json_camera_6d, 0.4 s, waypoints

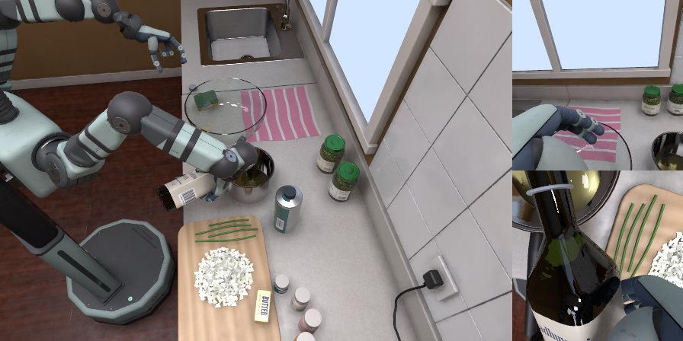R -156 30 934, -86 -6 50, 23 85 48, 61, tips 15 7 105, 18 82 105, 4 81 106, -11 80 102. L -236 -298 900, 36 87 34, -75 49 -45, 60, tips 13 -3 104, 20 -76 106, 5 -76 106, -8 -34 55. Camera 965, 1 -58 -81
{"right": {"position": [-0.156, 0.030, 0.934], "rotation": [0.453, -0.529, 0.718, 0.226, 0.847, 0.482], "gripper": 0.061, "thumb": [0.015, 0.007, 0.105], "index": [0.018, 0.082, 0.105], "middle": [0.004, 0.081, 0.106], "ring": [-0.011, 0.080, 0.102]}, "left": {"position": [-0.236, -0.298, 0.900], "rotation": [0.554, 0.094, -0.827, -0.751, 0.486, -0.448], "gripper": 0.060, "thumb": [0.013, -0.003, 0.104], "index": [0.020, -0.076, 0.106], "middle": [0.005, -0.076, 0.106], "ring": [-0.008, -0.034, 0.055]}}

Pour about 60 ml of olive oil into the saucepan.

{"right": {"position": [-0.156, 0.033, 0.937], "rotation": [0.465, -0.570, 0.677, 0.271, 0.820, 0.504], "gripper": 0.047, "thumb": [0.017, 0.052, 0.090], "index": [0.017, 0.056, 0.105], "middle": [0.004, 0.058, 0.102], "ring": [-0.011, 0.074, 0.103]}, "left": {"position": [-0.237, -0.299, 0.900], "rotation": [0.554, 0.094, -0.827, -0.751, 0.486, -0.447], "gripper": 0.060, "thumb": [0.012, -0.003, 0.104], "index": [0.020, -0.076, 0.105], "middle": [0.005, -0.076, 0.106], "ring": [-0.008, -0.034, 0.055]}}
